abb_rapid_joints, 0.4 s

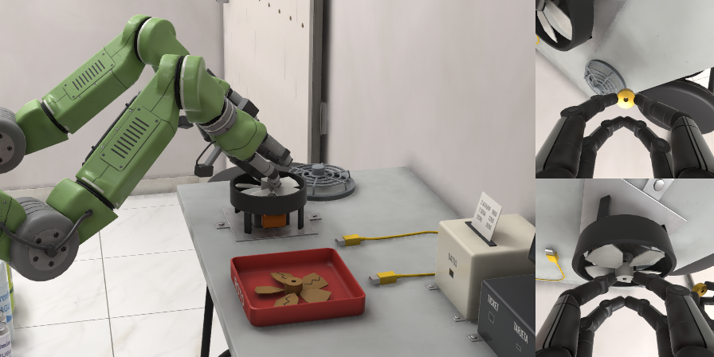R joints -23 3 36 92 34 -105 -57, 606 33 91, 64 29 -71, -41 91 0, 18, tips 19 -17 146, 18 18 146, -18 6 143, -18 -7 143. L joints 1 -22 71 77 149 102 102, 602 201 93, 66 -1 -75, -52 71 -47, 19, tips 18 19 146, 18 -16 146, -18 -6 146, -18 4 146. Torso joints 644. Base. Camera 211 -1291 609, 26 90 -36, 96 -28 0
T_ROB_R: MoveAbsJ [-23.5,2.9,36.5,92.2,33.6,-104.9,-57.4], vmax, fine, tool0;
T_ROB_R: g_MoveTo 18.2;
T_ROB_R: Set_thumb [18.6,-16.6,146.4];
T_ROB_R: Set_index [18.4,17.6,146.4];
T_ROB_R: Set_middle [-18.4,5.7,142.8];
T_ROB_R: Set_ring [-18.4,-6.8,143.1];
T_ROB_L: MoveAbsJ [0.8,-22.3,71.3,77.2,149.2,102.4,102.1], vmax, fine, tool0;
T_ROB_L: g_MoveTo 18.8;
T_ROB_L: Set_thumb [18.3,18.5,146.0];
T_ROB_L: Set_index [18.4,-16.3,146.4];
T_ROB_L: Set_middle [-18.4,-6.0,146.3];
T_ROB_L: Set_ring [-18.4,4.2,146.4];
Set_torso [644.3];
Set_base [0.0,0.0,0.0];

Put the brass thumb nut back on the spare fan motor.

T_ROB_R: MoveAbsJ [-23.4,2.4,35.5,92.2,32.6,-102.9,-58.4], vmax, fine, tool0;
T_ROB_R: g_MoveTo 2.7;
T_ROB_R: Set_thumb [18.6,-6.7,142.8];
T_ROB_R: Set_index [18.4,2.3,141.0];
T_ROB_R: Set_middle [-18.4,1.7,140.9];
T_ROB_R: Set_ring [-18.4,-2.7,141.4];
T_ROB_L: g_MoveTo 4.2;
T_ROB_L: Set_thumb [18.3,3.6,140.0];
T_ROB_L: Set_index [18.4,5.6,136.5];
T_ROB_L: Set_middle [-18.4,16.9,134.0];
T_ROB_L: Set_ring [-18.4,-19.3,133.3];
Set_base [-0.1,0.0,0.0];
